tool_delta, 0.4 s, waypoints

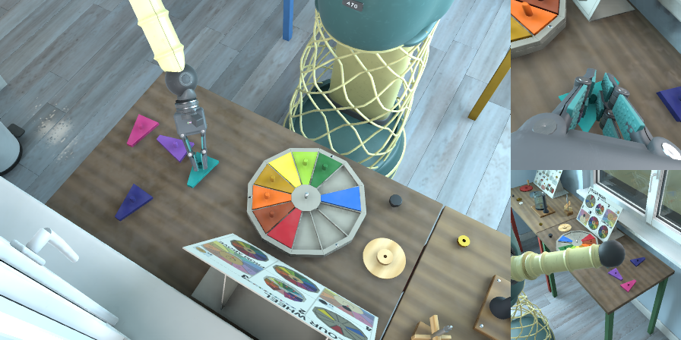R -197 1123 637, 15 68 -72, -98 0 -21, 13. Camera 1977, -3 88 48, 100 4 0

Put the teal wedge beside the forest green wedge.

R550460474496500506487
